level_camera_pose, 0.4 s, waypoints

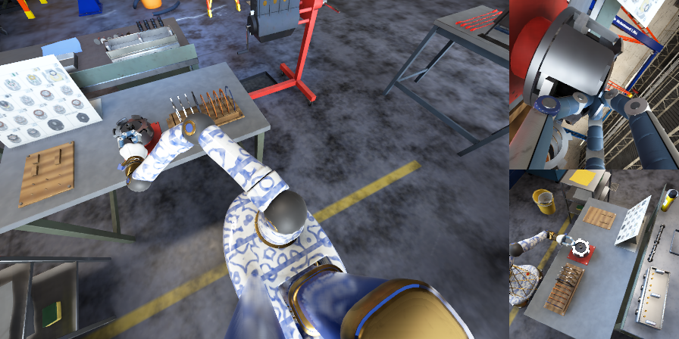R -530 575 475, -44 3 90, 1 -100 4, 0, tips 0 -8 145, 5 5 145, -5 5 145. Base. Camera 688, 0 88 47, 100 0 0
R367644369456503590501400504000t500500500i500500500m500500500 B500500500

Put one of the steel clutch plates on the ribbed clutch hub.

R367644369456507590499400508053t500534472i462476455m538476455
